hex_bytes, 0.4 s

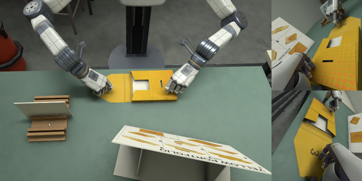R -137 826 488, -9 100 1, 98 9 -20, 29, tips 16 17 107, 16 78 108, 6 44 75, -10 41 66, -21 40 59. L 188 818 489, -20 96 -18, 70 27 66, 30, tips 16 -16 107, 16 -78 108, 6 -44 74, -10 -40 66, -22 -39 60. Camera 832, 3 86 51, 100 -3 0

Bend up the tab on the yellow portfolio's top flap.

81A8948186F28047F9B42800800800800800800800800800800800800800800800800800800800800800AE7800800800800800800800800800800800800800800800
